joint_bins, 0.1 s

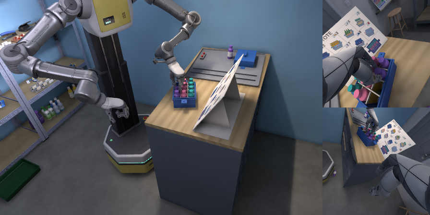R joints 35 71 -55 108 94 -43 -40, 550 -327 981, 0 0 -100, 34 94 0, 31, tips 13 18 134, 16 83 135, 7 47 80, -11 44 71. L joints 38 42 -83 117 4 -77 94, 514 97 925, 0 -3 -100, -100 3 0, 10, tips 16 -33 134, 16 -69 136, 7 -49 67, -12 -46 60. Torso joints 913. Base. Camera 1369 -678 1700, -63 47 -62, 66 75 -11

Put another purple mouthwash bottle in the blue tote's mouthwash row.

128 128 128 128 128 128 128 76 128 128 128 128 128 128 128 128 128 128 128 128 128 128 128 128 128 128 128 23 128 129 127 127 127 128 128 128 128 128 128 128 128 128 128 128
